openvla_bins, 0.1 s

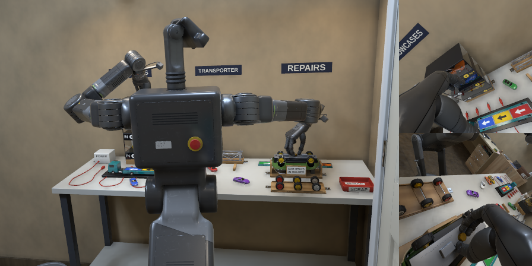R 445 92 1757, 5 96 26, -94 13 -31, 18, tips 16 30 124, 24 63 125, 6 62 125, -10 42 56, -22 42 51. L -242 -143 1753, 5 97 25, -5 26 -97, 96, tips 15 12 123, 21 -106 124, 4 -106 125, -13 -107 122, -28 -104 102. Base. Camera 669, -5 -96 -26

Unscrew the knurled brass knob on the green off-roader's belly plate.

128 125 127 128 128 128 49 128 128 128 128 128 128 128 128 128 128 128 128 128 128 128 128 128 128 128 128 128 255 128 128 128 128 128 128 128 128 128 128 128 128 128 128 128 128 128 128
